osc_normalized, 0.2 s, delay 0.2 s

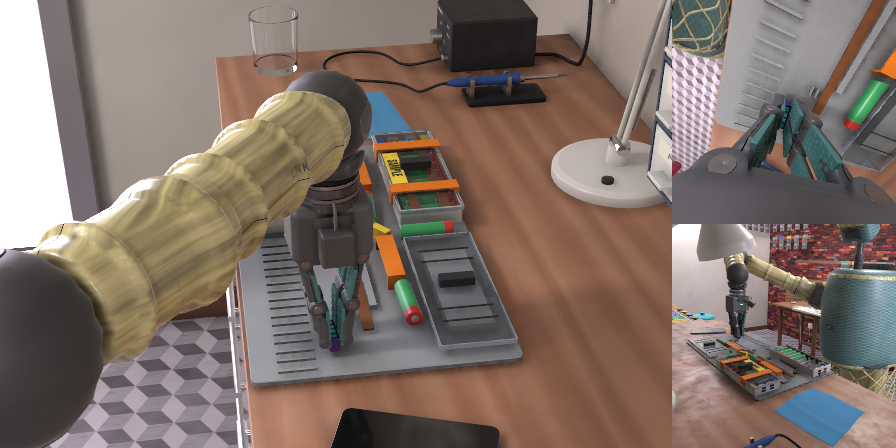R 657 -90 37, 0 0 -100, 99 15 0, 9. Camera 618 -1033 713, 4 86 -51, 100 -6 -2

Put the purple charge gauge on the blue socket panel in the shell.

[-0.006, 0.006, 0.140, 0.001, 0.001, 0.014, 1.00]
